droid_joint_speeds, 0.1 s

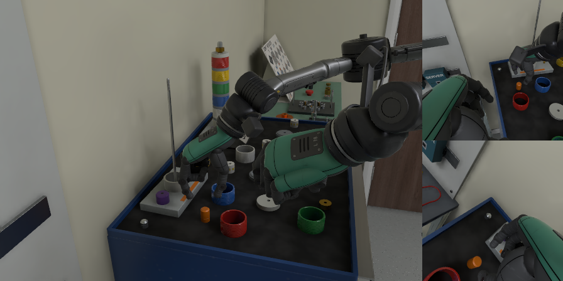R joints 83 -3 -85 55 -126 62 -133, 598 133 64, -1 0 -100, 96 29 -1, 24, tips 15 20 124, 15 74 126, 6 43 74, -10 40 66, -21 39 60. L joints 68 94 -63 130 82 -46 59, 430 246 172, 7 -49 -87, -99 -13 0, 40, tips 15 -9 125, 15 -85 125, 6 -43 74, -10 -40 66, -21 -39 60. Torso joints 351. Base. Camera 399 733 461, 26 -87 -41, -96 -28 -3

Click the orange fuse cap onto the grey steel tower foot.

[0.01, -0.05, 0.00, -0.07, 0.01, -0.01, -0.02, 0.75, 0.000, 0.000, 0.000, 0.000, 0.000, 0.000, 0.000, 0.000, 0.000, 0.000, 0.000, 0.000, 0.000, 0.000, 0.000, 0.00, 0.01, 0.00, 0.01, 0.00, 0.00, 0.00, 0.59, 0.000, 0.000, 0.000, 0.000, 0.000, 0.000, 0.000, 0.000, 0.000, 0.000, 0.000, 0.000, 0.000, 0.000, 0.000, -0.001, 0.000, 0.000, 0.00]
